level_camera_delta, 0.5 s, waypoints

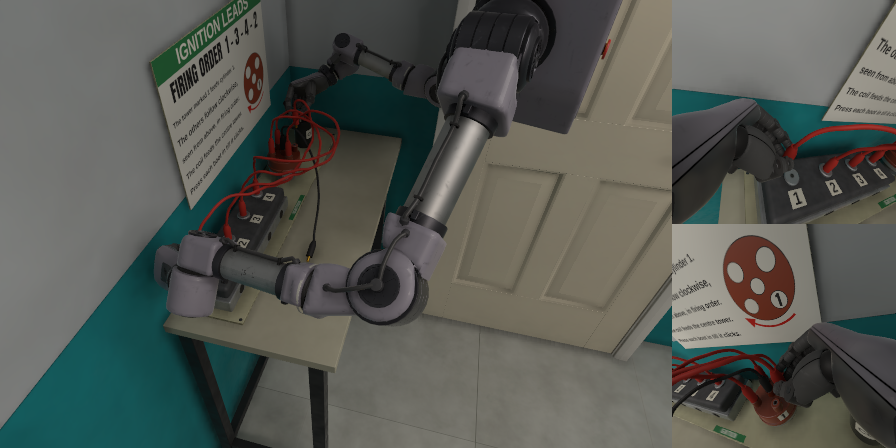R -110 662 1183, -21 60 -77, -97 -1 26, 9, tips 13 34 124, 21 59 125, 5 57 125, -12 43 56, -28 40 50. L -281 683 650, 21 61 77, 96 0 -26, 8, tips 12 -35 124, 22 -59 126, 5 -58 125, -12 -43 55, -28 -40 51. Base. Camera 1647, 0 68 74, 100 -1 0

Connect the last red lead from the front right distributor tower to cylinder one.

R497506495497500500491t505521492i499489496m500489494r500500500l500499501 L500507509504500499492t507478492i499513495m500511495r500500500l500500500 B500500500
